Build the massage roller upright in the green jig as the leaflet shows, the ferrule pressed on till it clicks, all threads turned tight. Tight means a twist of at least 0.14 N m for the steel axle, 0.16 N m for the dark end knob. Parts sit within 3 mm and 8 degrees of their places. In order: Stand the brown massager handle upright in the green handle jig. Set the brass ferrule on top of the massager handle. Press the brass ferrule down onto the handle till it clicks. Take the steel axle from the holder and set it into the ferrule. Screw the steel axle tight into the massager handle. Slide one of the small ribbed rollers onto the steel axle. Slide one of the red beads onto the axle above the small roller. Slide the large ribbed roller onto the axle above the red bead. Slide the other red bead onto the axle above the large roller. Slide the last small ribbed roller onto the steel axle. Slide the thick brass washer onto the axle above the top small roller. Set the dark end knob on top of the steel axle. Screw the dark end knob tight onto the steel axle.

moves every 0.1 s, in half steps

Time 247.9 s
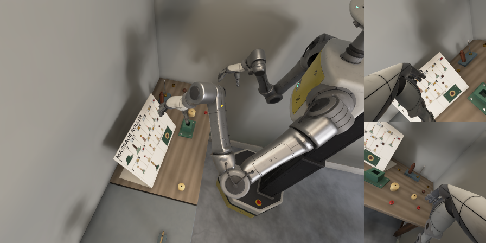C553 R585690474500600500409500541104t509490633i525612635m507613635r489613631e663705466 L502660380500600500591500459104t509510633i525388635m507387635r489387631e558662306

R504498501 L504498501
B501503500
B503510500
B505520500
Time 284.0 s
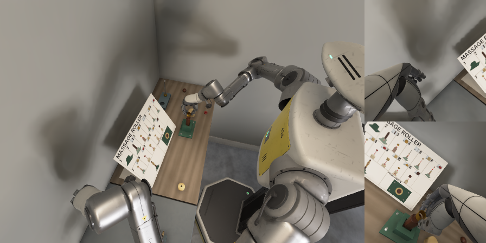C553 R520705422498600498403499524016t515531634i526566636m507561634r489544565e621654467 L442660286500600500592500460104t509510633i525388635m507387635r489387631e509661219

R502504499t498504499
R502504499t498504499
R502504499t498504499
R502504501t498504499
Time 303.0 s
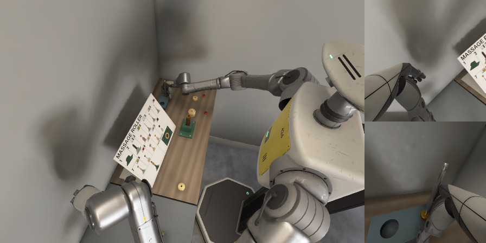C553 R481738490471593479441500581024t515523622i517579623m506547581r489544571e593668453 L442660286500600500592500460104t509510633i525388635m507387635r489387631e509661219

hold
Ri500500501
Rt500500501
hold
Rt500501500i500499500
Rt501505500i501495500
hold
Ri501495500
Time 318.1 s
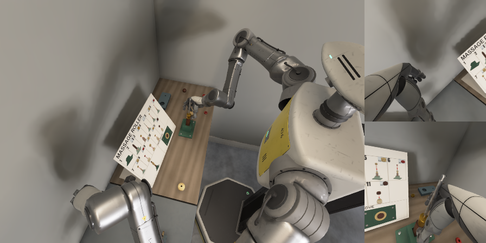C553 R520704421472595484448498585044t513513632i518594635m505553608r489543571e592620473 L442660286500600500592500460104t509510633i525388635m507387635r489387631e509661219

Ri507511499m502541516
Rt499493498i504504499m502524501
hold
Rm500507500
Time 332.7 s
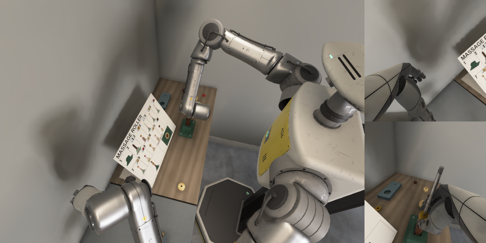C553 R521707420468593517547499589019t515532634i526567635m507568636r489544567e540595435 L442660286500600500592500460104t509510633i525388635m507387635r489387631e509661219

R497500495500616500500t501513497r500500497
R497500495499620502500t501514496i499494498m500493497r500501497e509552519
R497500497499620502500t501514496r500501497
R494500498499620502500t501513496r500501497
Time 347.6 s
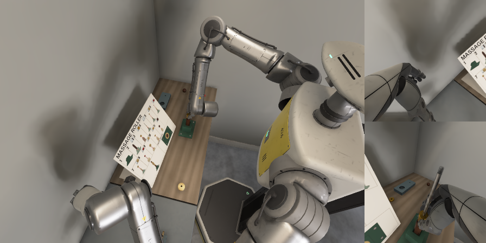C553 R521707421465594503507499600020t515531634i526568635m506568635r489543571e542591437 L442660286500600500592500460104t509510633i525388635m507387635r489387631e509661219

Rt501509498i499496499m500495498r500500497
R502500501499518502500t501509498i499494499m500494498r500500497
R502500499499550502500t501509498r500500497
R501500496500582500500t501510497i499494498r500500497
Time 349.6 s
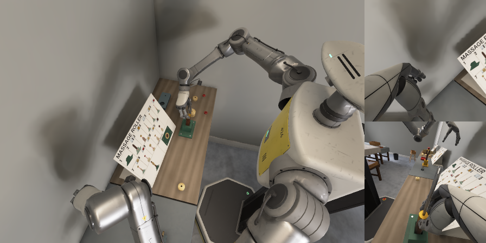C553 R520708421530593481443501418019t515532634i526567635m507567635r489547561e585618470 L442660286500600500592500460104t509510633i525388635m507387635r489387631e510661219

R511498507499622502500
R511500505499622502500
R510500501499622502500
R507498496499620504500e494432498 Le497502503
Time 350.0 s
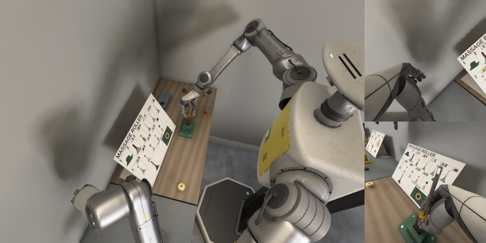C553 R520708421504593464400501492019t515532634i526567635m507567635r489547561e602610476 L442660286500600500592500460104t509510633i525388635m507387635r489387631e510661219

R505496495498622506500e480470497
R510498501502614501500e492530500
R515500500502600499500e492568498
R515502498502570499500t502515496e486560496
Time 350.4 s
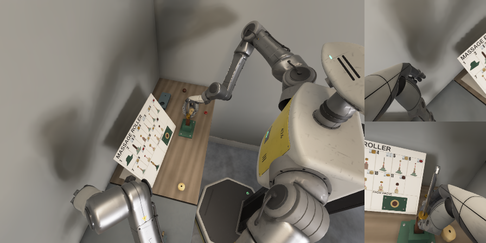C553 R521707421478593471422500563019t515531634i526566635m507566635r489547561e601612475 L442660286500600500592500460104t509510633i525388635m507387635r489387631e509661219

R509500498502534499500
hold
R502500499502502501500
hold
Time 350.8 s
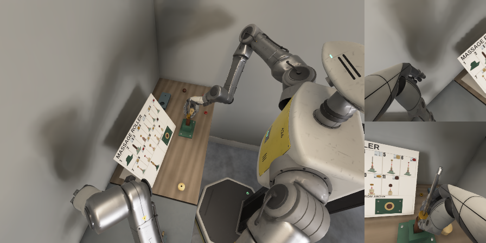C553 R521708421475593475428500569019t515531634i526566635m507566635r489547561e599615475 L442660286500600500592500460104t509510633i525388635m507387635r489387631e509661219

hold
R501500498500498500500t501507498i499497499m500497499
R501498498500492500500t500499500i500499500m500499500
R500498500500466500500i500501500m500501500
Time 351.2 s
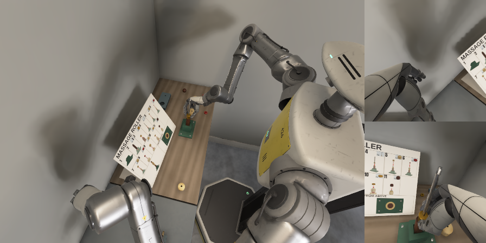C553 R521708421476594474426500568020t515530634i526567635m507566635r489547561e599615475 L442660286500600500592500460104t509510633i525388635m507387635r489387631e509661219

R498500501500436500500
R495500503498408499500t500500499i500501500m500502500e527460507
R495498503498390499500t500499500i500501500
R495496503498384499500t499496500i500505500m500505500
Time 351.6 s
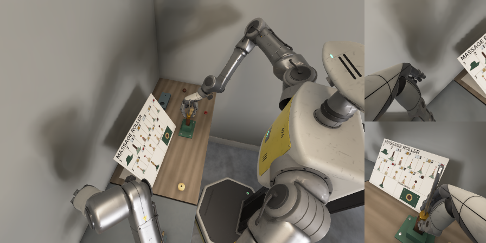C553 R520708421499594465400500503024t515529634i526568635m507569635r489547561e604609476 L442660286500600500592500460104t509510633i525388635m507387635r489387631e509661219

R496496501498382499500t499495500i500506500m500506500r500498505
R496496499498380499500t500497500i500505500r500497507
R495496497498380499500t500501500r500497507e405528475
R495496495498382499500r500499505
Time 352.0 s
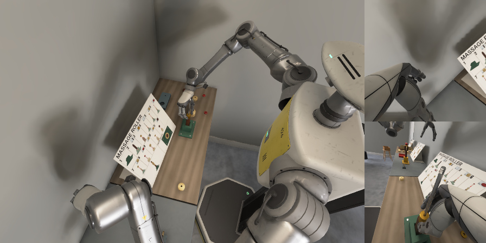C553 R520708421526594476432500427033t514526634i526574635m507575636r489543568e592611473 L442660286500600500592500460104t509510633i525388635m507387635r489387631e509661219

R498498493501382498500r500500504
R498496491501382498500
R500496492501382498500
R503496490501380498500
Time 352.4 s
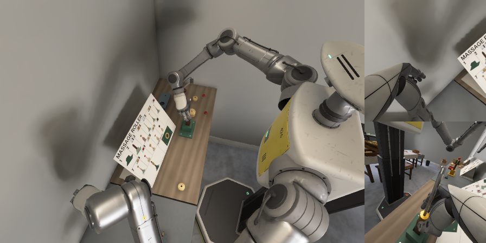C553 R520708420535594499499499400032t515527634i526574635m507575636r489543571e568615463 L442660286500600500592500460104t509510633i525388635m507387635r489387631e509661219

R504496491502380499500e385492416
R506496493502380499500
R507496496502384499500
R507498496502396499500
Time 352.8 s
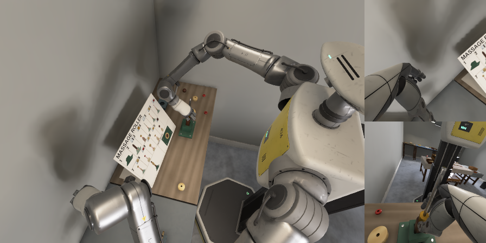C553 R521708420520594528581500441032t515527634i526574635m507575636r489543571e550612448 L442660286500600500592500460104t509510633i525388635m507387635r489387631e509661219

R507496498502414499500
R504498499502448499500
hold
hold
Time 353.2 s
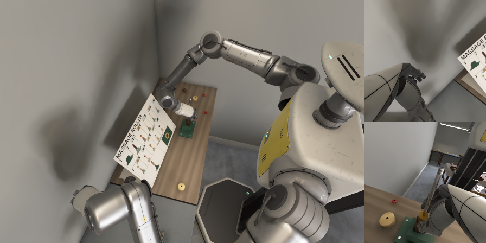C553 R521708420511593534595500469032t515527634i526574635m507575636r489543571e544608442 L442660286500600500592500460104t509510633i525388635m507387635r489387631e509661219

hold
R504498501
hold
R504498501500498500500t501504500i500496500m500496500
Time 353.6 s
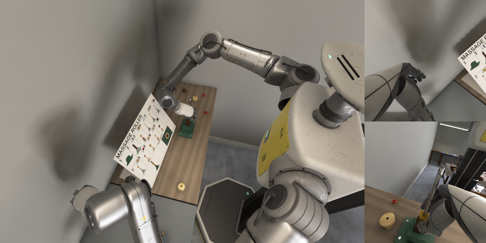C553 R521708420511593534595500469031t515527634i526574635m507575636r489543571e544608442 L442660286500600500592500460104t509510633i525388635m507387635r489387631e509661219

Rt501505500i500495500m500494500
R502498501500500500500t501505500i500495500
Rt501504500i500495500m500494500
Rt500499500i500495500m500499500
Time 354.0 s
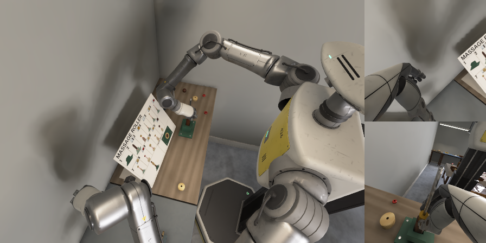C553 R521708420511593534595500469021t515531635i526568636m507569636r489543571e544608442 L442660286500600500592500460104t509510633i525388635m507387635r489387631e509661219

Ri500494500
R504500501t501505499i500499500m500497499
Rt501511498i499498499m500495498r500500498
Rt501511498r500500497
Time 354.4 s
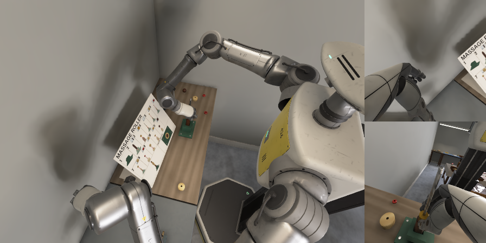C553 R521708420511593534595500469020t515531634i526567636m507568636r489543571e544608442 L442660286500600500592500460104t509510633i525388635m507387635r489387631e509661219

Rt501510497i499496498m499495498r500500497
R502498501500516500500t501510497m499494498r500500497
R499498502500546500500t501510497r500500497
R499500504500576500500t501511498i499495499r500500497
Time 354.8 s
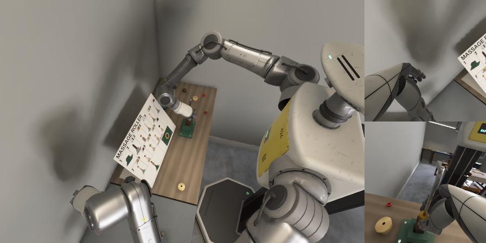C553 R521708420516593533590500456019t515532634i526567635m506568635r489544566e545610443 L442660285500600500592500460104t509510633i525388635m507387635r489387631e509661219

R498500506499596502500t501512497m500494498r500501497
R498500508499606502500t501513496i499494498m500493497r500501497e560524557
R500500508499610502500t501514496r500501497e569514561
R502498509499610502500t501514496e584512567
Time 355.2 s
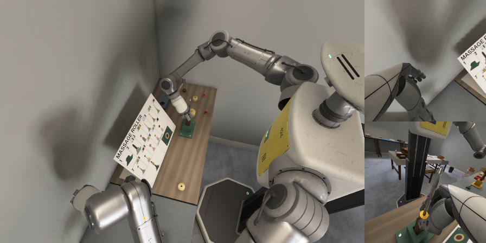C553 R520708420535593511528501404019t515532634i526566635m507567635r489545562e557614455 L442660286500600500592500460104t509510633i525388635m507387635r489387631e509661219

R502498509499610502500t501514497r500501498e596508568
R504498509499610502500t501514497
R504498509499612502500t501514497r500501499
R506498508499610502500t501514496
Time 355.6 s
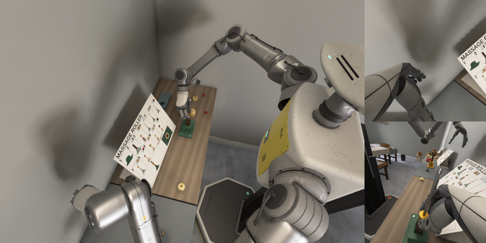C553 R520708421534593487461501408019t515532635i526566635m507567635r489546561e579613468 L442660286500600500592500460104t509510633i525388635m507387635r489387631e509661219

R507498506499610502500t501514496
R507498504499610502500t501514496r500501500
R509498504499612504500t501514496m500493498
R510498503499612504500t500514496
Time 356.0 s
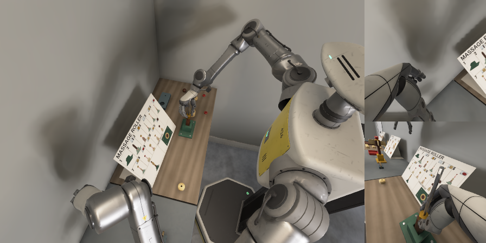C553 R520708421510593466404501473019t516532634i526566635m507568635r489547560e600610475 L442660286500600500592500460104t509510633i525388635m507387635r489387631e509661219

R508498500499610502500t500514496
R509498498499604502500t500514496
R507498498502592501500t500514496
R507498498502564501500t500514496
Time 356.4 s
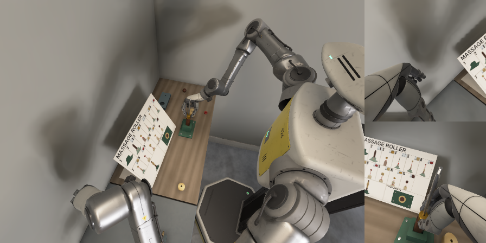C553 R521708421488593466407501536019t515532634i526566635m507567636r489547560e604609476 L442660286500600500592500460104t509510633i525388635m507387635r489387631e509661219

R505498497502530501500t500514496
Rt500514496
Rt500514496
Rt500514496
Rt500507498i499497499m500497499
R501498498500500500500t500499500i500499500m500499500
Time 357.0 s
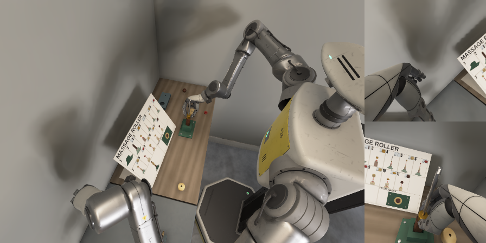C553 R521708421483593469412500547019t515532634i526567635m507567635r489547560e603611476 L442660286500600500592500460104t509510633i525388635m507387635r489387631e509661219

R499498498500482500500i500501500m500501500
R498498499500454500500e508484502
R498498499500434500500t500500499i500501500m500501500
R498498501498428499500t500499500i500502500m500501500
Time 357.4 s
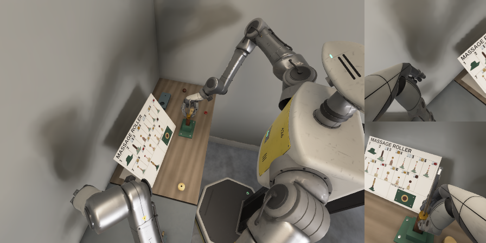C553 R520708421493594466402500521022t515530634i526568635m507568636r489547560e604608476 L442660286500600500592500460104t509510633i525388635m507387635r489387631e509661219

R499500502498440499500t499496500i500505500m500505500
Rt499495500i500506500m500507499r500498505
R502498499500492500500t500498500r500497507
Ri499502500m500502500r500497507
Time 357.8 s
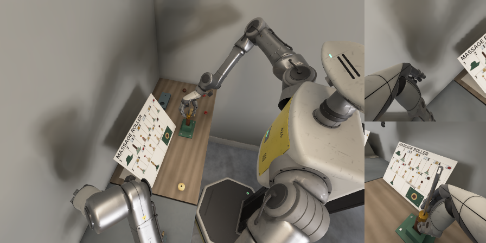C553 R520708421502594465400500495032t514526634i526574635m507574635r489545563e604608476 L442660286500600500592500460104t509510633i525388635m507387635r489387631e509661219

Rr500499505
Rr500500504
hold
Rt501503500i500497500m500497500
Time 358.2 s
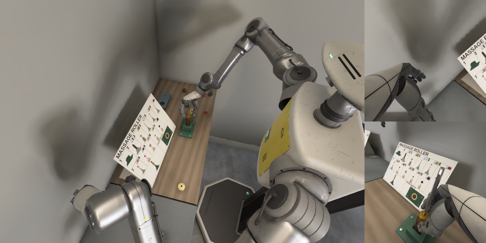C553 R520708421502594465400500495032t515526634i525575635m507575635r489544571e604608476 L442660286500600500592500460104t509510633i525388635m507387635r489387631e509661219

Rt501505500i500495500m500495500
Rt501505500i500495500m500495500
Rt501504500i500495500m500495500
Rt500499500i500495500m500495500
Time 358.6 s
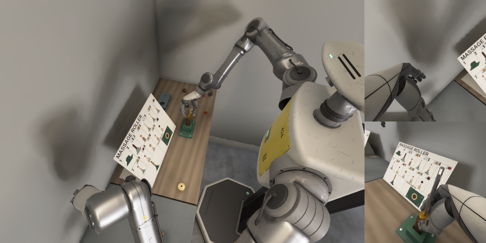C553 R520708421502594465400500495022t515531634i525569635m507569636r489544571e604608476 L442660286500600500592500460104t509510633i525388635m507387635r489387631e509661219

Ri500495500m500499500
Rt500503499i500499499m500498499
Rt502516496i499496498m499494497r500500498
Rt503524493i499492497m499490496r500500497
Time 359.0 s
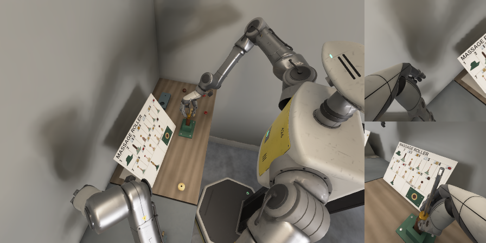C553 R520708421502594465400500495021t515530634i526566635m507568635r489544571e604608476 L442660286500600500592500460104t509510633i525388635m507387635r489387631e509661219

Rt502521494r500500497
Rt502520494i499491497m500490496r500500497
Rt502520494i498490497m500489496r500500497
Rt502520494r500500497
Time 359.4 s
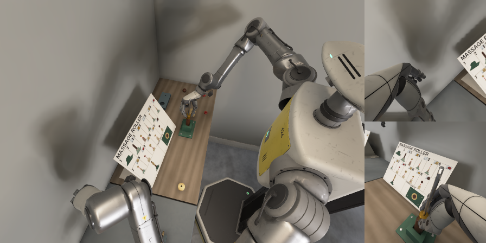C553 R520708421502594465400500495018t516533634i526566635m507567635r489544566e604608476 L442660286500600500592500460104t509510633i525388635m507387635r489387631e509661219

Rt502521493m499489495r500501497
Rt502522493r500501497
R502498499500502500500t502523492i498490496m499489495r500501497
R502498499500512500500t502523492i498489496r500501497
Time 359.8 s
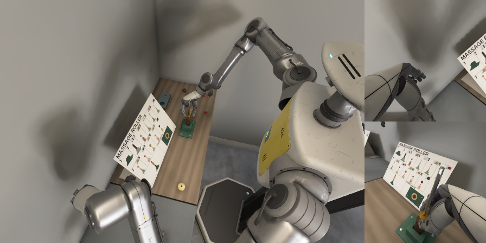C553 R520708421502594465400500495018t516532634i525566635m506567635r489545562e604608476 L442660286500600500592500460104t509510633i525388635m507387635r489387631e509661219

R504498501500522500500t502524492m500488495
R504498499499530502500t502524491r500501499e498498499
R504498499499534502500t502526491i498488496
R502498499500536500500t502527490i498487496m499487494
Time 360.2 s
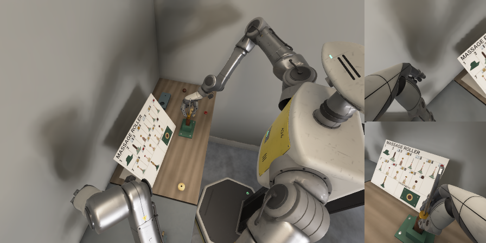C553 R521708421495593465401500515018t516533634i526566635m507567635r489546560e604608476 L442660286500600500592500460104t509510633i525388635m507387635r489387631e509661219

R502498499500536500500t502527490m499486494
R502498499500536500500t502527490
R504498499500534500500t502527490i497489496
R504498499502530501500t502527490
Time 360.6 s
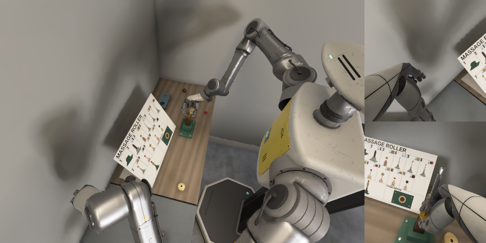C553 R521708421486593467408500539017t516533634i526565635m507567635r489546560e603609476 L442660286500600500592500460104t509510633i525388635m507387635r489387631e509661219

R504498501502522501500t502527490
R502498501500512500500t502527490
R502498501t502527490
Rt502527490
